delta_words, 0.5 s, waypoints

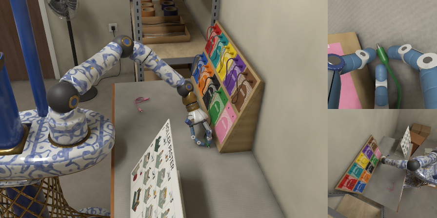R 183 946 1105, 37 76 -53, -44 65 62, 20, tips 0 -19 146, 18 6 147, -15 6 147. Base. Camera 963, 0 57 82, 100 1 0

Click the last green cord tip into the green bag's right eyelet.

R right 2 up 4 near 4 tipnear 1 cw 11 tipright 1 open 3t500499501i501501500m498501501 B500500500
